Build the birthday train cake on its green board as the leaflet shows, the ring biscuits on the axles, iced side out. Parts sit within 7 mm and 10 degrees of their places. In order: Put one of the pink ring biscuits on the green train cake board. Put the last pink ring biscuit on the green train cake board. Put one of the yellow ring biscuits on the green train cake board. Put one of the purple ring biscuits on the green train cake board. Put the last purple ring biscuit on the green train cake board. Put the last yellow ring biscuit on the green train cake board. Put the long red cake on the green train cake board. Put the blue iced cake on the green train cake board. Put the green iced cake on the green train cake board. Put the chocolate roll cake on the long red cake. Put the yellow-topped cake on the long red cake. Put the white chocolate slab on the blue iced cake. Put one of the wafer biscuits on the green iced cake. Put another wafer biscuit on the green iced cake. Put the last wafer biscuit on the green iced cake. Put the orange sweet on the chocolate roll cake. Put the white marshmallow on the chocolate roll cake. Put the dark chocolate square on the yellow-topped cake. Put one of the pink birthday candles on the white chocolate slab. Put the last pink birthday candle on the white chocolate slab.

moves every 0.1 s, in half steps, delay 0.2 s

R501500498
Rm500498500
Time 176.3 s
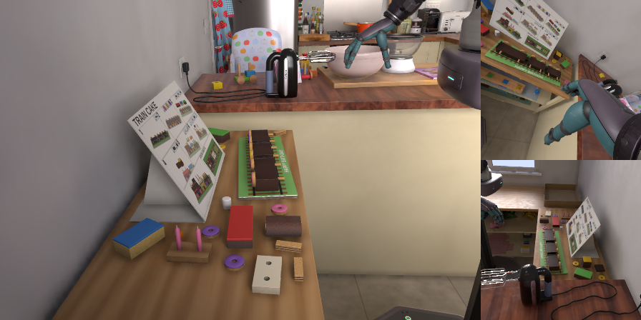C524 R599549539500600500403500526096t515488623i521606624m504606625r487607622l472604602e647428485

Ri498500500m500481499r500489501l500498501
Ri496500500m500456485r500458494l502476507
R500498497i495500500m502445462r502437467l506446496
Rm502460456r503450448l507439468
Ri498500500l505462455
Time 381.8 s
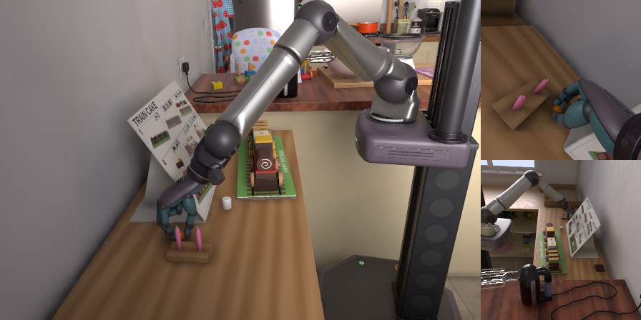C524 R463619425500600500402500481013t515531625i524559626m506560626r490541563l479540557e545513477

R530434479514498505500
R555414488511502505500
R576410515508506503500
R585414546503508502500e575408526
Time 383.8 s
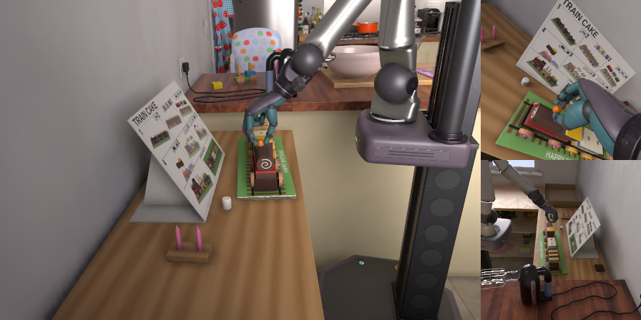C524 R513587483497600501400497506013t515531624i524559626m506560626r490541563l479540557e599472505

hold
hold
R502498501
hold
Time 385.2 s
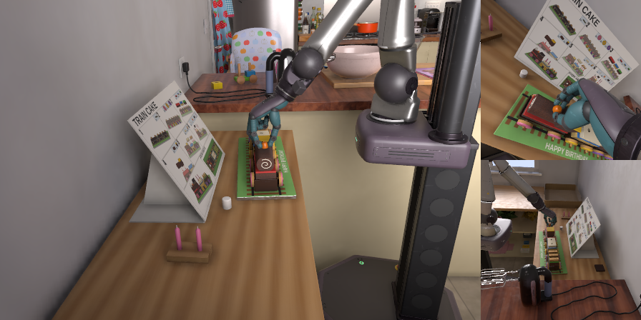C524 R515590486500600500400500507013t515531624i524559626m506560626r490541563l479540557e598472506

hold
R502502501502500501500
R499508502
R499512502504500501500
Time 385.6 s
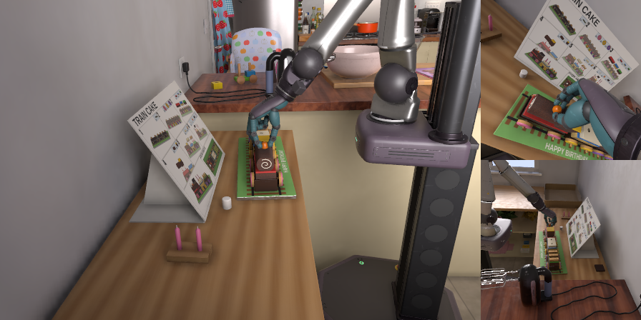C524 R515590486500600500400500507013t515531625i524559626m506560626r490541563l479540557e598472506

R502514501
R502510501
hold
hold
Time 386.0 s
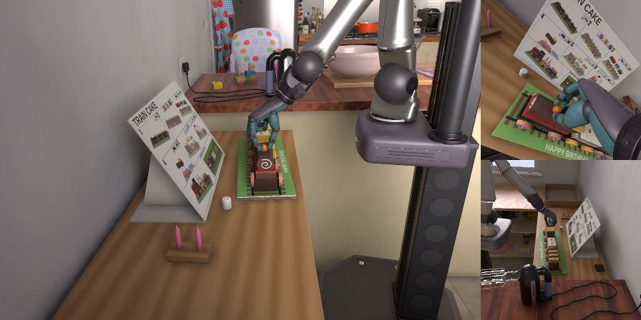C524 R515592486500600502400500507013t515531625i524559626m506560626r490541563l479540557e597472504

hold
hold
hold
Rt500503499i499498499
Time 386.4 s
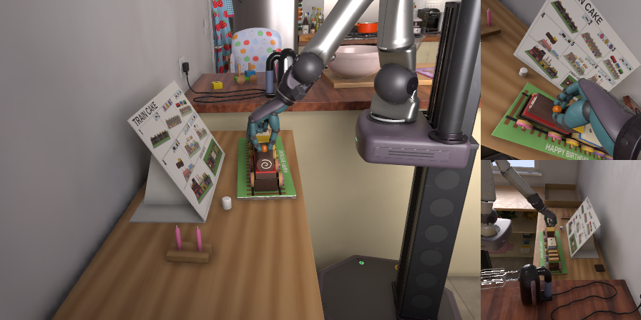C524 R515592486500600502400500507013t515531625i524559626m506560626r490541563l479540557e596473503

R502498501497500500500t500501500i500499500m500499500
Rt500499500i500501500m500501500
Rt500497500i500503500m500504500
Rt500495500i500505500m500506500
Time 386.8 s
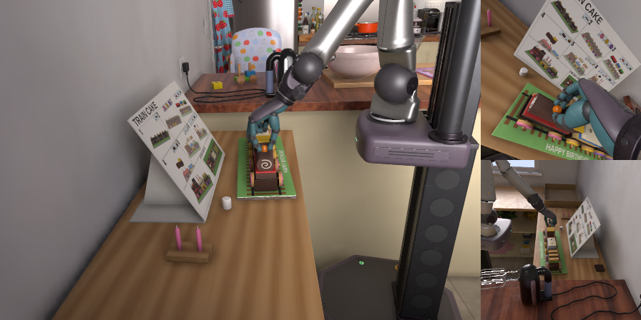C524 R515592486500600502400500507014t515531625i524559626m506560626r490541563l479540557e596473503

Ri500507500m500506500r500500501l500499501
Rt500499500i500505500m500503500r500500502l500500502
Rt500501499i500502499l500500502
R502490501t500494499i500507499m500507499r500500502l500500502
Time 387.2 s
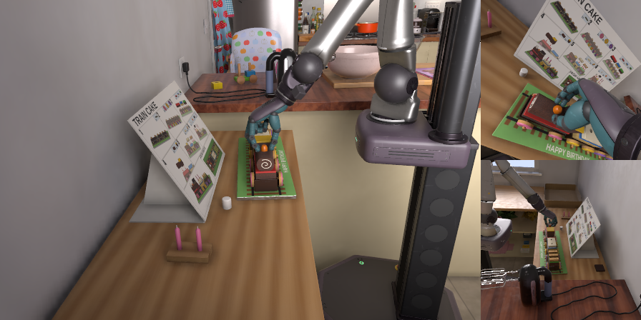C524 R515592486500600501400500507024t515526625i524565626m506566626r490541563l479540557e596473503

R500470503503500500500t500490500i500510500m500510500r500499501
R496452492502504501500t500491500m500509500
R483446468502514501500
R469458441499524502500
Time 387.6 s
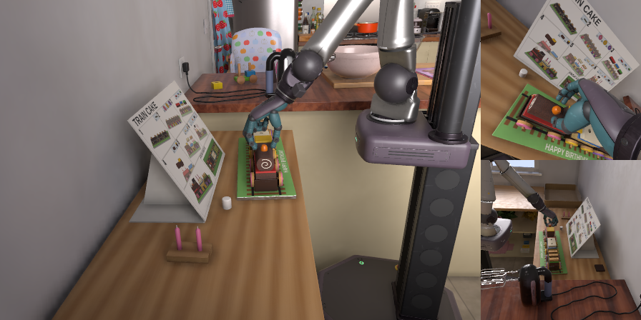C524 R514590486500600502400500507039t515520625i524574625m506574625r490540566l479540559e597472504

R450484419497532500500
R437514410496536499500
R431544411497538498500
R432566419498538499500
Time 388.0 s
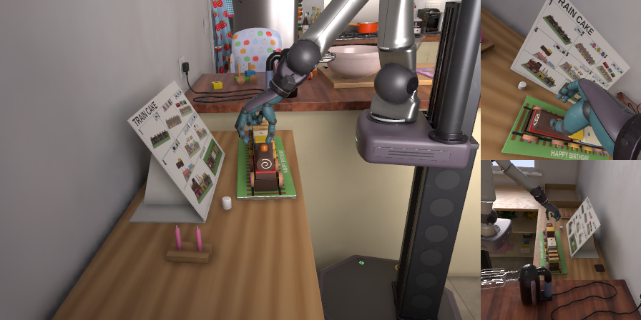C524 R508584477500600501402499521044t515517624i524576626m506576625r490540566l479540560e597473504

R436582432500536500500
R440588442500534500500
R447586450499532502500
R458576460499528502500
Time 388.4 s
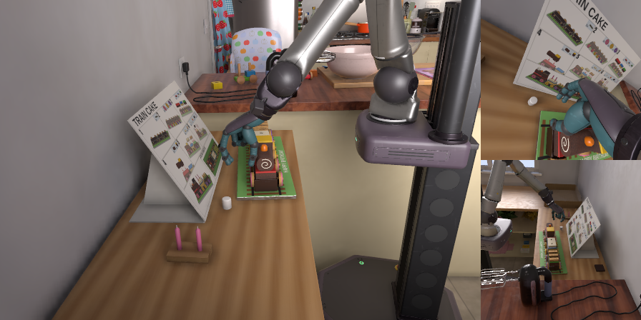C524 R498593465501600500408501539044t515517624i524576626m506576625r490540566l479540560e580480489

R469560471500520503500
R481540482500514503500
R491520491
hold
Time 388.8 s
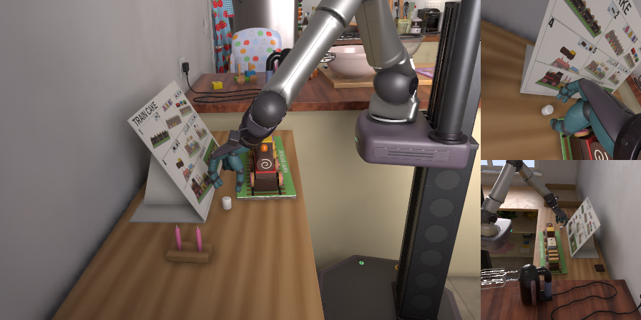C524 R490607457501600500416501554044t515517624i524576626m506577625r490540566l479540560e569491476

hold
hold
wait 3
R503514500t500507500i500494500m500495500
R504528501
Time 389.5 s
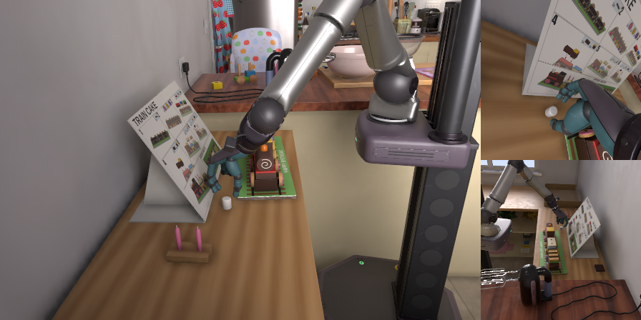C524 R488609456500600500417500556044t515517624i524576626m506577625r490540566l479540560e567494473

R504542501t500506500i500494500m500495500e482522484
R504542501t500505500i500494500m500495500
R503530502t500504500i500494500m500495500
R502516501t500504500i500494500m500495500
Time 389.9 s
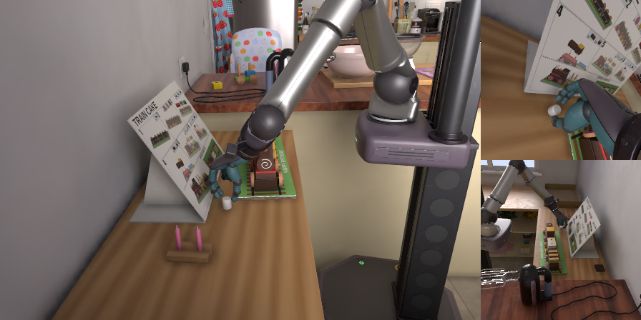C524 R489613456500600500417500556032t515523624i524570626m506572625r490540566l479540560e566496472

Rt500505500i500494500m500495500
Rt500505500i500494500m500495500
Rt500500499m500495500
Rt500499500i499499500m500494500
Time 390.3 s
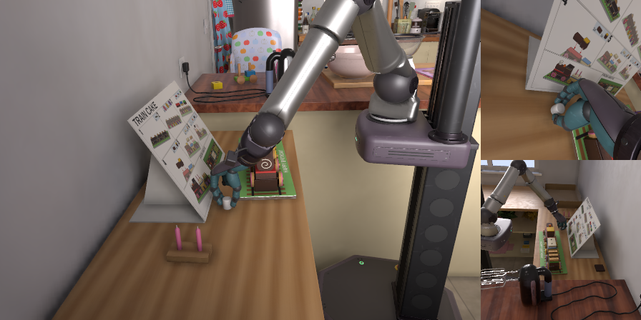C524 R489617456500600500417500556020t515529625i524563626m506565625r490540566l479540560e564498470

Rt501504499i499496499m500499499
Rt501507499r500500499l500500499
Rr500501498l500500498
Rt500505499
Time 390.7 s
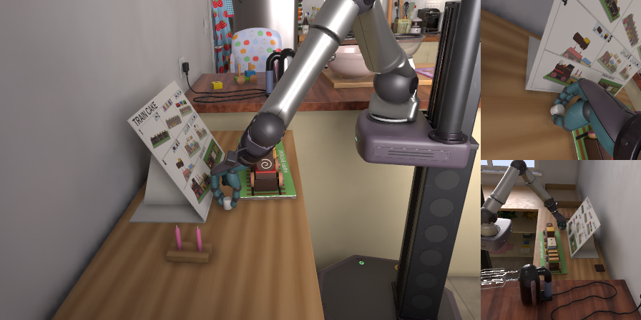C524 R489617456500600500417500556019t515527625i524561626m506561626r490540566l479540560e564498470

Rr500501498l500500498
hold
R506482505498496499500
R514454508498490499500
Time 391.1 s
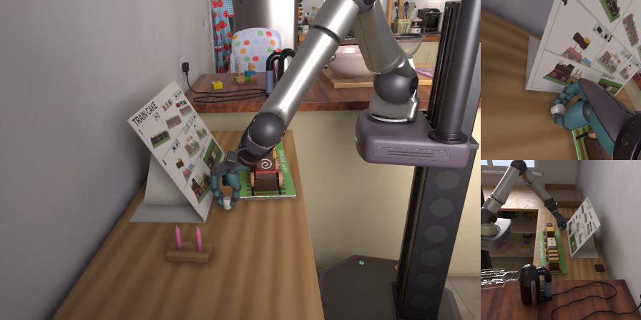C524 R489617456500600500417500556017t514529624i524560626m506562625r491541563l479540557e564498470

R526422519499482502500
R541398529499474502500
R551386539500468503500
R557382544500466503500
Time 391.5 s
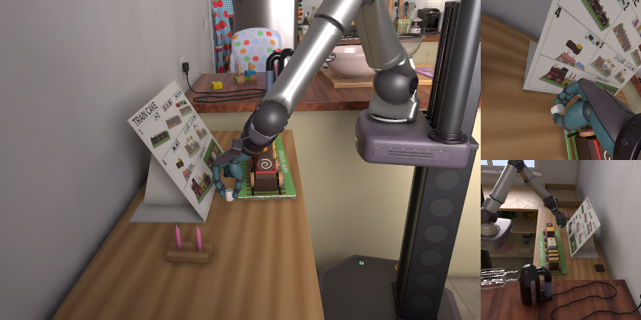C524 R491610457500600500414500551017t514529624i524560626m506562625r491541563l478540557e567494474

R564388551500464503500
R571398559499462504500
R578426566500462503500
R579464569502464501500
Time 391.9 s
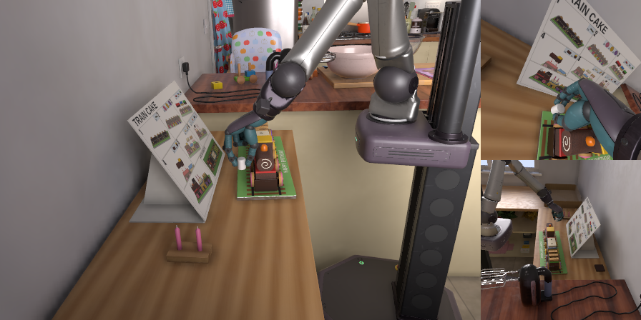C524 R500591464498600499406499533017t514529624i524560626m506562625r491541563l478540557e582480488

R568500559502468497500
R549522545502474494500
R527526527501482496500
hold
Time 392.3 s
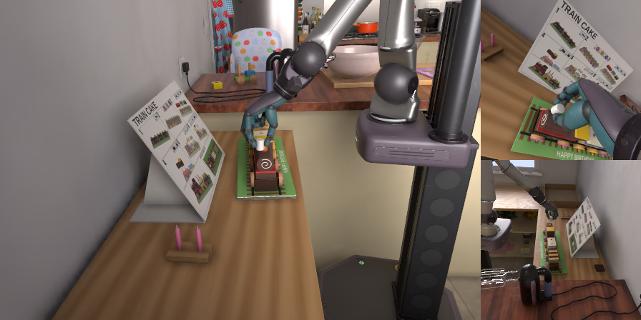C524 R512585475498600500401498513017t514530624i524560626m506562625r491541563l478540557e597472503

R505508506
hold
hold
hold
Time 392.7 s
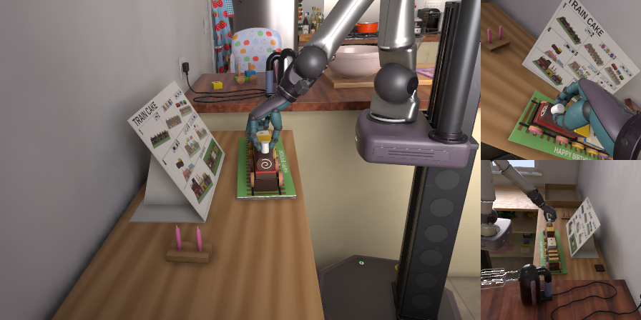C524 R515588477500600500400500507017t514530624i524560626m506562625r491541563l478540557e598472504

R502498501
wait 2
R502502501497500500500
R500508500
R500514500496500502500
R500516500497500500500
R502512501
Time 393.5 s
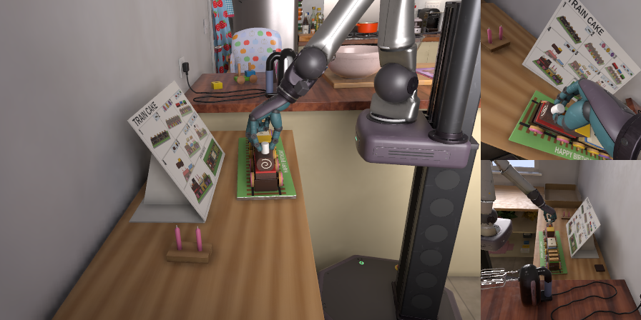C524 R515589477500600499400500507017t514530624i524560626m506562625r491541563l478540557e598472504

hold
hold
hold
Rt501503500m500499500
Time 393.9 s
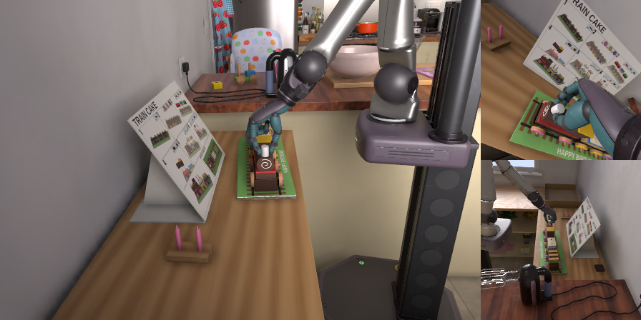C524 R515590477499600498400500507017t514530624i524560626m506562625r491541563l478540557e596473502

Rt501501500i500499500
Rt500499500i500501500m500501500
R502498501t500497500i500503500m500503500
R502486501t500495500i500505500m500506500
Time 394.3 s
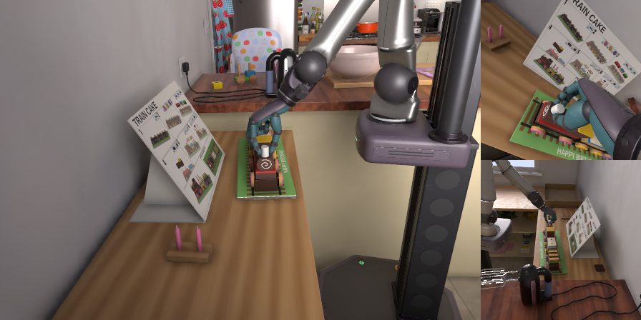C524 R515591477499600498400500507017t514529625i524560626m506562625r491541563l478540557e596473502

R502472501t500494500i500510499m500506500r500500501l500500501
R502460501t501497500i500508499r500500502l500500502
R503460502i500504499m500502500
R503470502r499500502
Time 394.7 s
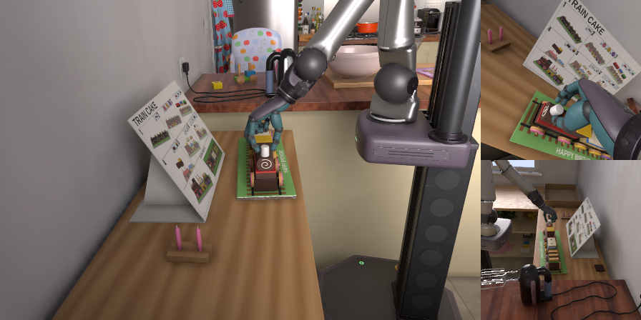C524 R514588477499600498400500507029t514524625i524568626m506568625r491541563l478540557e597472503

Rm500501500l501500501
Rr500499501
hold
hold
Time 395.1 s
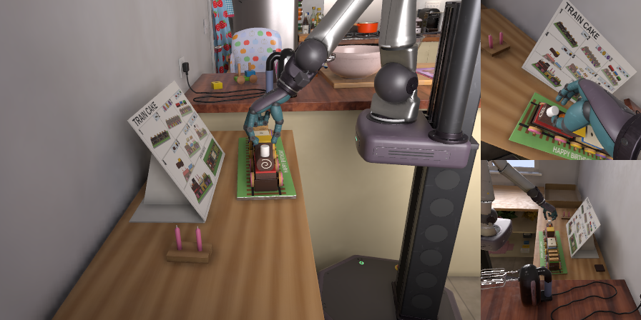C524 R515584477499600498400500507031t515524625i524570625m506570625r490541565l479539559e601471507

hold
hold
Rt500496501i499505502m499496498
Rt500486502i497517503m499484487
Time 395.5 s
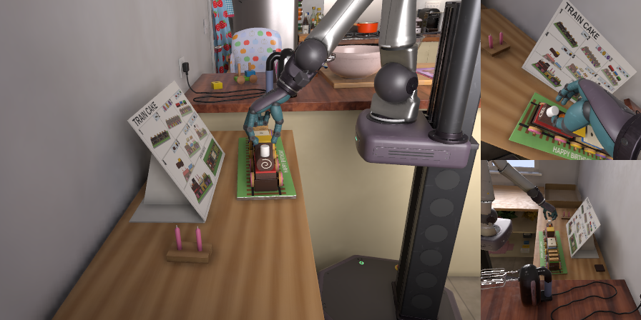C524 R515584477499600498400500507031t515524625i524570625m506570625r490540566l479539559e601471507

Rt500474501i496527501m499474468
Rt500470498i493528497m500481462
Rt500478496m501492470
Ri495508497m501499481
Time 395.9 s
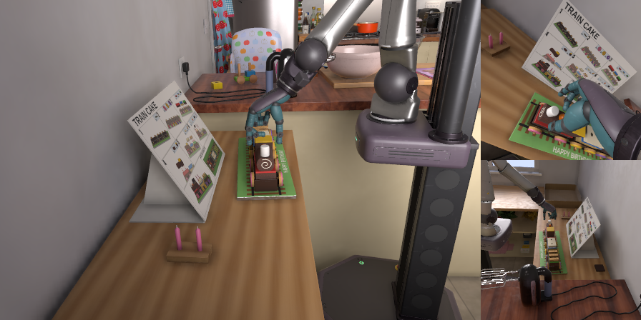C524 R515584477499600498400500507051t515504627i521593628m505547601r490540566l479539559e601471507

Ri498503499
Rm500499495
R500498503t500506501i500496501
R492496521500502500500t500517501i500489501
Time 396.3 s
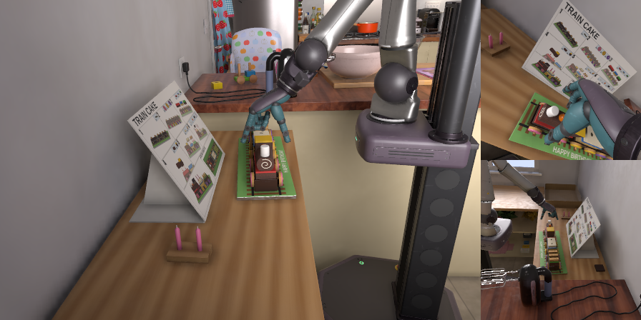C524 R515584477499600498400500507071t515488623i515604624m506544576r490540566l479539559e601471507

R480492545501504498500t500516501i500485501
R472490566502506497500t500508501i500492501
R468488575501508496500t500513501i500485501m500500498r500500499l500500499
R466490579502508494500t500504500i500498500m500501500r499500500l500499500
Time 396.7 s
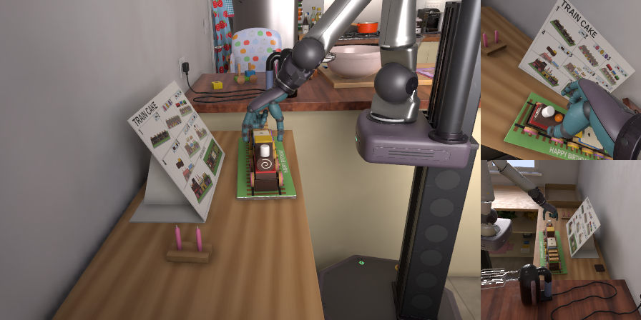C524 R513583481500600498400500509049t515503624i515592625m506543575r490540566l479539559e601471507

R464492580502508494500t501516499i501486499m500500498r500500499l500500499
R463494579503508495500t500496499i500504499m500500501r500500501l500500501
R463494582502508497500
R461496585501506496500
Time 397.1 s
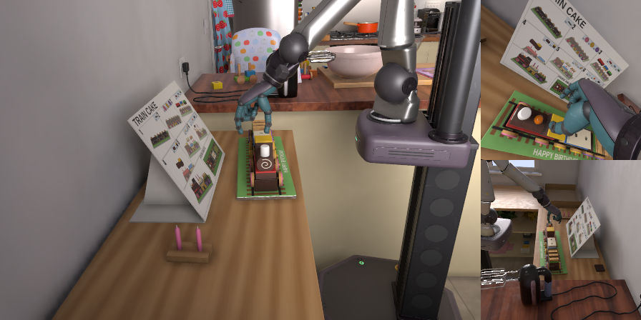C524 R507582493503600499401503513032t515515625i516580626m506544573r490540565l479539559e599472509

R463498589501506496500
R461500592501506496500
R461502595501506496500
R459504601498506496500
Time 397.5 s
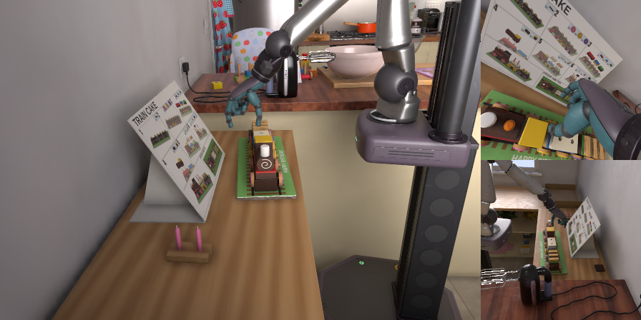C524 R501581507506600500402506517044t515506624i515587625m506543574r490540566l479539560e595472511

R457506607496506495500
R457508615495506497500
R454512619495504497500
R450516621494502498500
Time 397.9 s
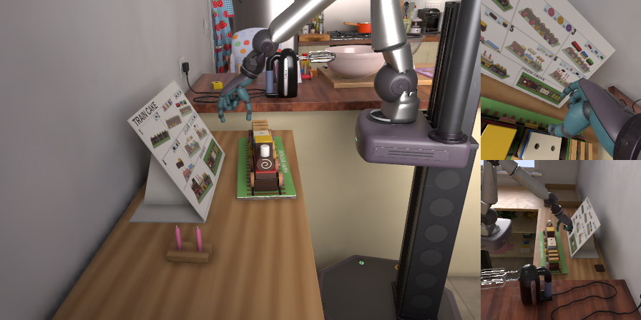C524 R494582524509600498403509520044t515506624i515587625m506543574r490540566l479539560e588474516

R444522620490500500500
R434530613489498502500
R424540603488496503500
R414548589487494505500
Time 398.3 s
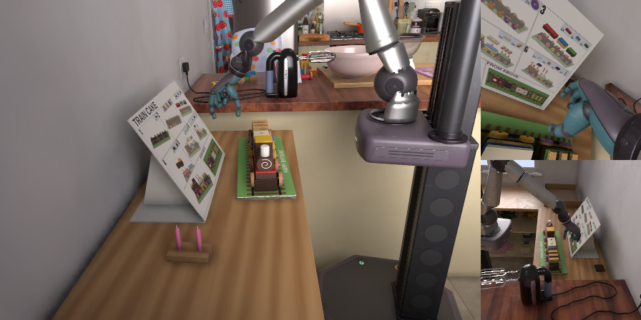C524 R485585544511599494403512521044t515506624i515587625m506543574r490540566l479539560e578478527

R406556576485492507500
R403562563484490508500
R403566556483490510500
R405568550482490512500
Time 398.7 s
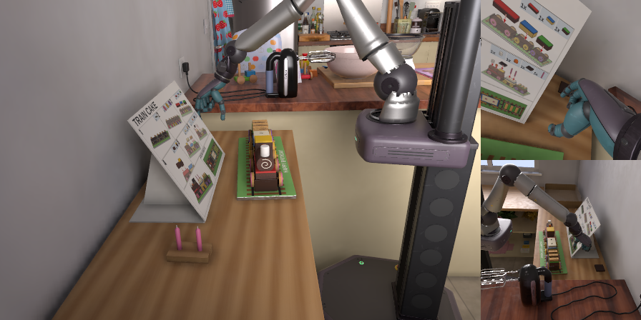C524 R473592557509599488402512517044t515506624i515587625m506543574r490540566l479539560e567489544

R410566546483490513500
R416564541485490514500
R423558536488492513500
R437550529489494512500
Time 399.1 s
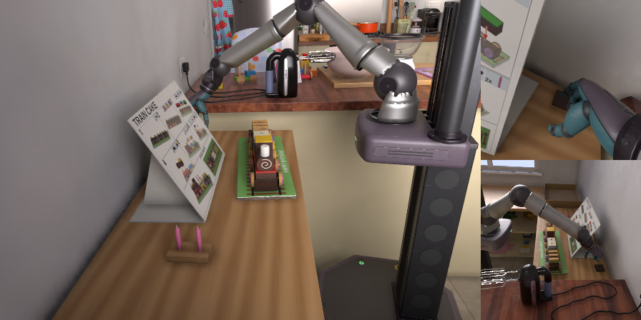C524 R456603565505597478401508510044t515506624i515588625m506543574r490540566l479539560e556508559

R450538521490496510500
R469524512
R485512507497498505500
hold
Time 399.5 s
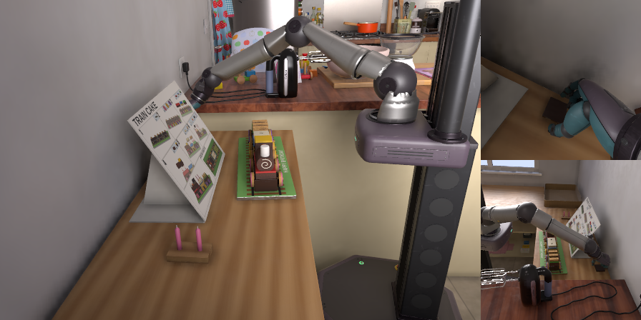C524 R445612571500596472400502505044t515506624i515588625m506543574r490540566l479539560e550525566

hold
hold
hold
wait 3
R502496497
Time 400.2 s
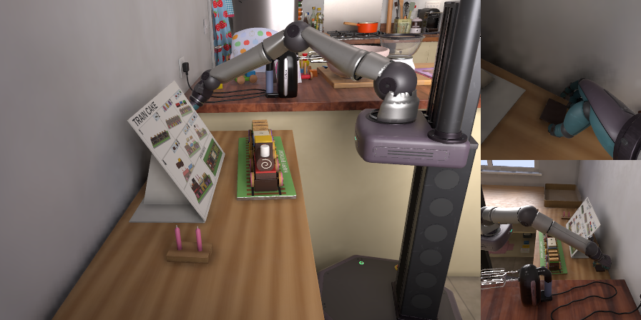C524 R443614572499595470400500504044t515506624i515588625m506543574r490540566l479539560e549529567

hold
hold
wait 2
R501510498
R502520497501500498500
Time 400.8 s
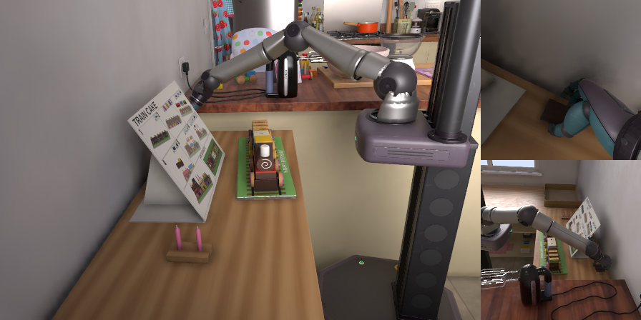C524 R443614571499596470400500504044t515506624i515588625m506543574r490540566l479539560e549529567

R502530497
R502530497
R501522498
hold
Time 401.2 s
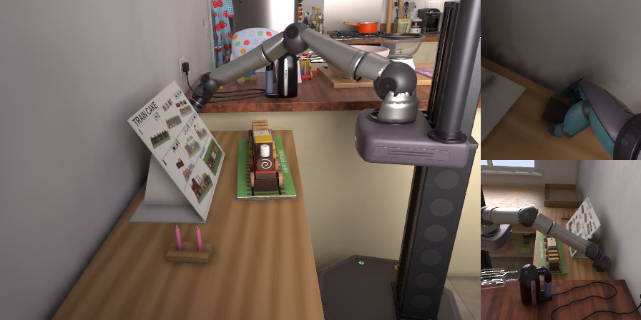C524 R443617571499596471400501504044t515506624i515588625m506543574r490540566l479539560e548530567

hold
hold
Rt500506500i500495500
hold
Ri500495500
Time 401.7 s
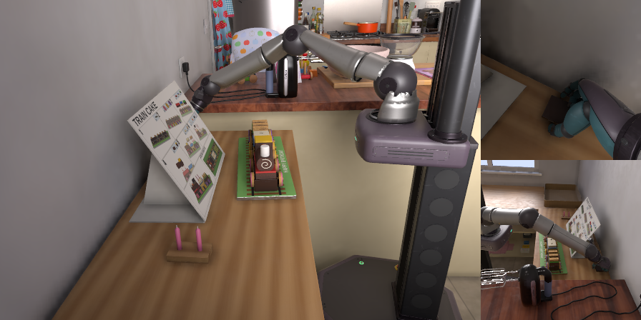C524 R443619571499596471400501504044t515506624i515587625m506543574r490540566l479539560e548532567

Rt500505500i500495500
Ri500495500
Ri500495500
R503502500t500504500i500495500
Rt500503500i500496500m500500499r500500499l500500499
Rt500504500m500500497r500500497l500500497
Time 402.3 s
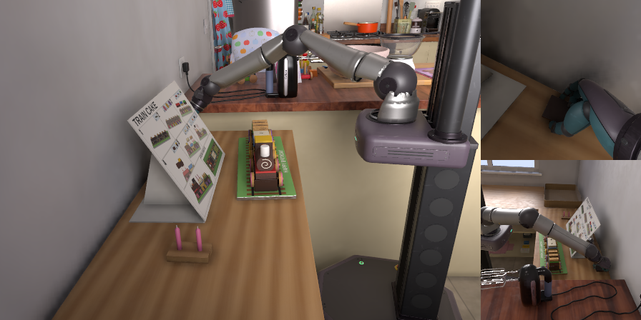C524 R442619571499596471400500504035t515512624i515581625m506543574r490540566l479539560e547532567

Rt500505500i500496500
Rm500500497r500500497l501500497
Ri500495500m500500497r500501498l501501498
R511490498
R525468496499500502500
